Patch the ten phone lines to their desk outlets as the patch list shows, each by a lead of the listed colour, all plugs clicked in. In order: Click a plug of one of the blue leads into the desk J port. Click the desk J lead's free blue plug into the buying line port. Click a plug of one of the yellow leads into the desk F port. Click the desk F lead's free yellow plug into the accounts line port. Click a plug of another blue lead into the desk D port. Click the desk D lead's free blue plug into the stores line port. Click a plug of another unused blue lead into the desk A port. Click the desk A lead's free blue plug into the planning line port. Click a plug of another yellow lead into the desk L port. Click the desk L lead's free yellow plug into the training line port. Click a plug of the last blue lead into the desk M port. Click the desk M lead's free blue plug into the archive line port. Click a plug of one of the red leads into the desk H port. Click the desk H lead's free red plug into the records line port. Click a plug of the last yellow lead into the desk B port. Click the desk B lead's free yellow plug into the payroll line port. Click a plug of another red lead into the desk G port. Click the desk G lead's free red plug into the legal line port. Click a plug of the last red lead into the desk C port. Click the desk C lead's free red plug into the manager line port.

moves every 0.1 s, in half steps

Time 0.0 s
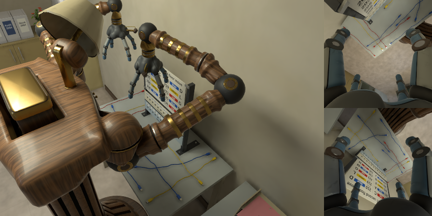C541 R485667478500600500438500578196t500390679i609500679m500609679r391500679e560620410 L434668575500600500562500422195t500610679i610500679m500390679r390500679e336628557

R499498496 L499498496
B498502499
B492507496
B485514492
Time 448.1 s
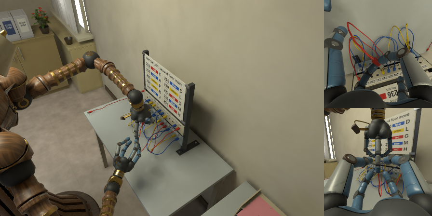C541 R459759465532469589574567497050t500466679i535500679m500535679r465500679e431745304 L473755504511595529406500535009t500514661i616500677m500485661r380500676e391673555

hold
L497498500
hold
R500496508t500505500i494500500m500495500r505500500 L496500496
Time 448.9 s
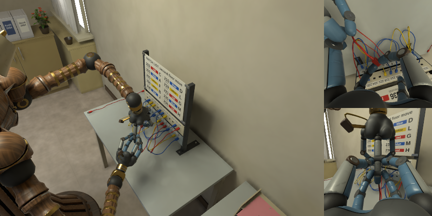C541 R462757475533469589574567496035t500473679i527500679m500527679r472500679e433750310 L471757498511595529406500535009t500514661i616500677m500485661r380500676e392674554

R517506562t500504498i492500497m500493497r507500497 L487508473
R516512552t500501500i499500500m500499500r502500500e518522552 L490504482
R511510542t500503499i496500498m500496499r505500498e517516542
R508504531t500507497i490500495m500490495r511500495e510512533 Le504496496
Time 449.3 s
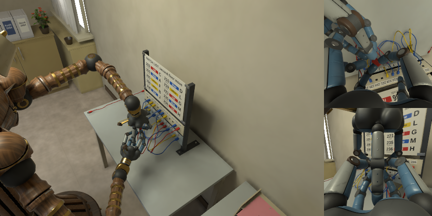C541 R466759485533469589574567496029t500476678i523500677m500523677r476500677e437755321 L470758495511595529406500535009t500514661i616500677m500485661r380500676e394675552

R504498521t500512494i483500491m500483491r517500491e506508523
R501494513t500501502i501500503m500501503r499500503e506504514
Rt500497504i506500506m500506506r494500506e503504508
R497498503t500497504i506500506m500506506r494500506
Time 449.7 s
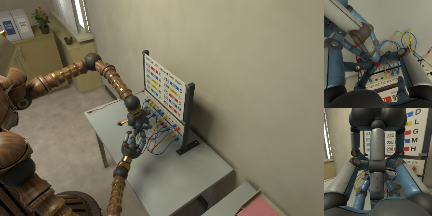C541 R467759488533469589574567496022t500479678i519500678m500520678r480500678e438756324 L470758495511595529406500535009t500514661i616500677m500485661r380500676e394674552

Rt500503501i498500502m500498502r502500502
Rt500505500i496500500m500495500r504500500
Rt500505500i494500500m500494500r506500500
Rt500500499i499500500m500494500r506500500
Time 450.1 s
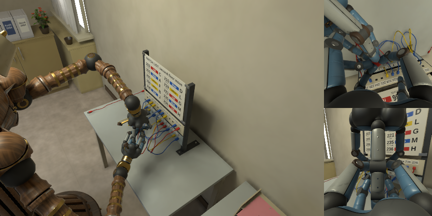C541 R467759488533469589574567496014t500483679i517500680m500517680r483500680e438756324 L470758495511595529406500535009t500514661i616500677m499485661r380500676e394674552

Rt500501499i498500499m500498499r501500499
Rt500506497i490500495m500491495r508500495
Rm500492495
Rr506500497
